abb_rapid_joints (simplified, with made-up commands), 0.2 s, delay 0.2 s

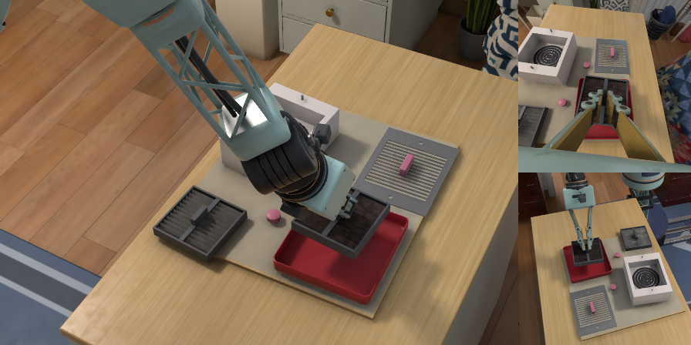R joints 46 43 113 -86 -22 49, 713 -518 936, 55 -3 -84, -7 -100 -1, 11. Torso joints 159. Camera -131 -905 2001, 58 37 -73, 50 -86 -5
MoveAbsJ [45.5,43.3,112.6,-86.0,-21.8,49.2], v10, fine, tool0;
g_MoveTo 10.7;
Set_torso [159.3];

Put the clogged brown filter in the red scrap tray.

MoveAbsJ [45.4,45.3,112.6,-81.1,-21.3,43.9], v100, fine, tool0;
g_MoveTo 0.0;
